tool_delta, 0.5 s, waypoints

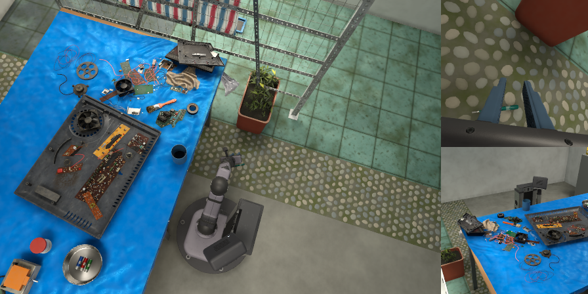R 251 2031 688, 32 79 52, 93 -38 1, 31. Camera 2151, 7 94 34, 100 -7 0

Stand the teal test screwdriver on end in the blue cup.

R507512512525505455506
